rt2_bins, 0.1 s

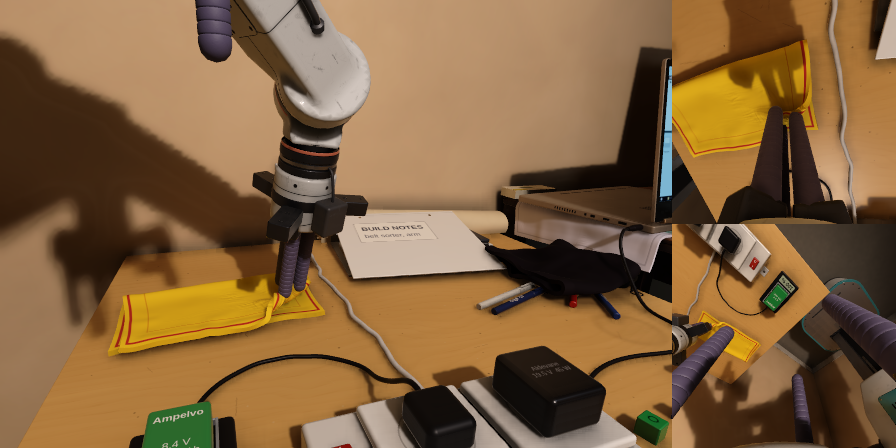R 505 98 281, 0 0 -100, 0 -100 0, 116. L 640 353 36, -10 24 -97, 100 2 -10, 11. Camera 556 -94 242, 30 92 -27, 95 -31 2

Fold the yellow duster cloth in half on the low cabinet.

0 128 128 128 128 128 128 0 128 127 129 127 129 127 188
